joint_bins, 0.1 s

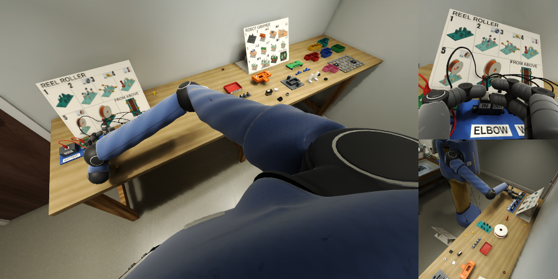R joints 68 3 -104 92 -49 -110 -122, 822 182 925, 98 -17 -8, -16 -98 14, 7, tips 0 -15 157, 15 15 158, -15 14 158. Torso joints 750. Base. Camera 120 -38 1555, 50 -29 -82, -50 -87 0

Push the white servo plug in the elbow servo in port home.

128 128 128 128 128 128 128 22 128 128 128 128 128 128 128 128 128 128 128 128 128
